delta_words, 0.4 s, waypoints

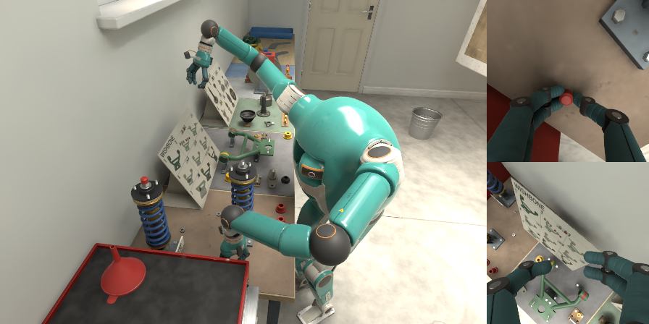R -204 487 1237, -30 93 -22, -59 0 81, 42, tips 0 -30 129, 12 29 130, -12 29 130. L -27 877 619, 1 100 -1, 86 0 52, 11, tips 0 15 145, 12 -14 146, -12 -14 146. Base. Camera 895, 0 58 81, 100 0 0

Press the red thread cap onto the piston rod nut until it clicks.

R near 1 tipaway 0 open 1t500499500i500501499m500501499 L up 4 close 11t500491497i500509497m500507497 B500500500
